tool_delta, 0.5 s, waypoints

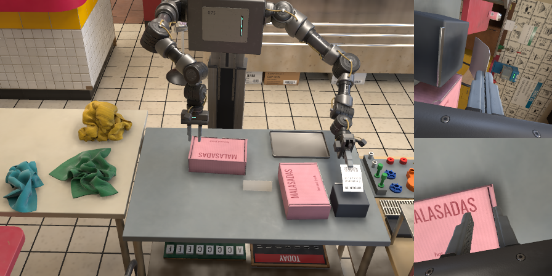R -50 1155 1460, -2 98 -21, -100 -1 8, 30. L 564 1162 1298, -3 21 -98, -1 -98 -21, 0. Camera 2092, 0 62 78, 100 0 0

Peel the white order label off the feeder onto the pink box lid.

R500500500 L423509452502499500499
